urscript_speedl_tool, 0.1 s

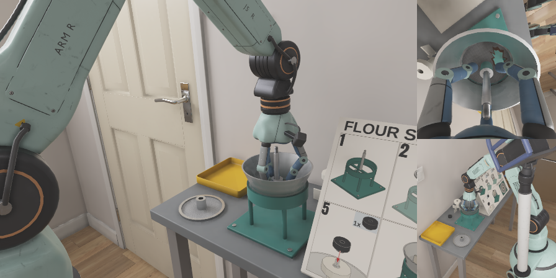R 121 331 638, 0 100 0, -98 0 21, 37, tips 0 -27 147, 23 13 146, -23 13 146. Base. Camera 457, -3 34 94, 100 9 0

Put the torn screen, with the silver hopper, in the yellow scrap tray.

speedl(in_tool([0.000, 0.000, 0.028, 0.00, 0.00, 0.00]), a=5)
rq_move(185)
set_thumb([0.000, 0.000, 0.000])
set_index([0.000, 0.000, 0.000])
set_middle([0.000, 0.000, 0.000])
set_base([0.000, 0.000, 0.00])
